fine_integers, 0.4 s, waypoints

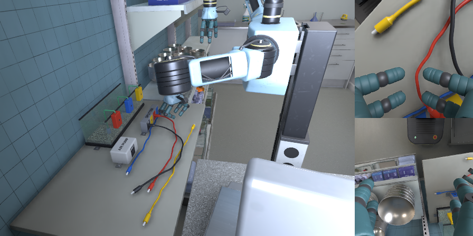R 317 -141 1245, 0 0 -100, 0 100 0, 112, tips 19 -66 131, 19 66 131, -19 66 131, -19 -66 131. L 396 151 954, 1 0 -100, 53 85 1, 20, tips 19 18 109, 19 -19 109, -19 -19 109, -19 18 109. Base. Camera 51 945 1465, 33 -79 -51, -93 -36 -5
31700,-14103,124540,-10,-31394,-7,11170,1857,-6586,13115,1857,6570,13121,-1857,6570,13121,-1857,-6571,13121,39576,15096,95355,8618,30130,61,2050,1856,1818,10913,1857,-1851,10922,-1857,-1853,10899,-1857,1831,10890,0,0,0

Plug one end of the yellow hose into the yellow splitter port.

31713,-14106,124536,-11,-31388,4,11170,1857,-6583,13116,1857,6567,13122,-1857,6567,13122,-1857,-6567,13122,34893,16329,95173,16158,27026,102,2036,1856,1868,10904,1857,-1842,10932,-1857,-1827,10884,-1857,1805,10876,10,5,-1
